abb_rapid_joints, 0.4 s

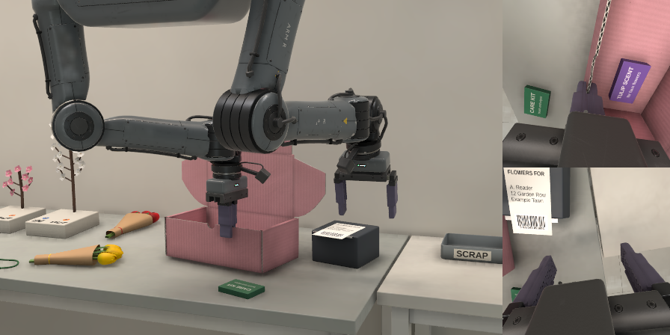R joints -27 -9 15 120 -14 -80 -4, 304 -289 154, 20 0 -98, 1 -100 0, 94. L joints -5 -1 -49 89 60 -87 68, 279 22 89, -4 1 -100, 98 -19 -4, 3. Torso joints 700. Base. Camera -1055 -613 486, 91 39 -17, 39 -92 -3
T_ROB_R: MoveAbsJ [-27.2,-9.2,15.0,120.0,-14.1,-79.9,-3.7], vmax, fine, tool0;
T_ROB_R: g_MoveTo 94.0;
T_ROB_L: MoveAbsJ [-5.2,-0.6,-48.9,89.4,59.8,-86.9,68.2], vmax, fine, tool0;
T_ROB_L: g_MoveTo 2.7;
Set_torso [699.8];
Set_base [0.0,0.0,0.0];

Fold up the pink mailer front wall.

T_ROB_R: MoveAbsJ [-27.2,-9.3,15.0,120.0,-14.1,-79.9,-3.8], vmax, fine, tool0;
T_ROB_L: MoveAbsJ [-6.8,-4.5,-47.1,87.3,63.1,-81.5,73.6], vmax, fine, tool0;
T_ROB_L: g_MoveTo 3.7;
